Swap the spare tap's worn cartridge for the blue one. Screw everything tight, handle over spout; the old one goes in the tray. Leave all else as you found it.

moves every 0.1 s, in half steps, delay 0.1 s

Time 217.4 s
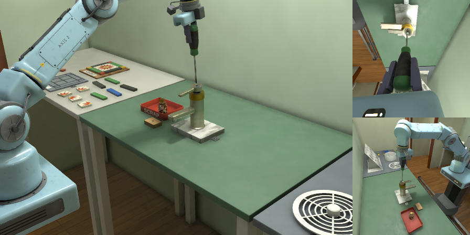C525 R511588590513599502536494593029e441546538

R484498499493390494500
R488500497493390494500
R488500492495392494500
R490500491495396494500
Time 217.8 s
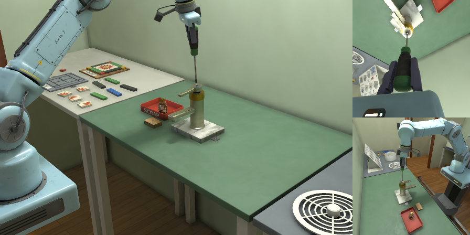C525 R508588589513599508455498589029e440538531

R493500489493396494500
R495500488493398494500
R497500489495402494500
R500498487495402494500
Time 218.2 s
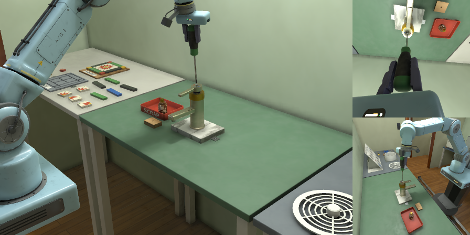C525 R507588587509599512405504532029e442535525

R502500488495402494500e517500484
R503500488495414496500
R502500492497438497500
R504498495499462498500
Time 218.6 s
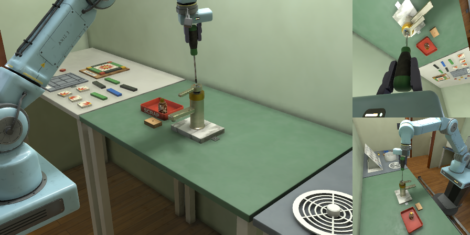C525 R507588585504599513405507470029e446535522

R501498498
R499500502500496500500
R500500500
hold
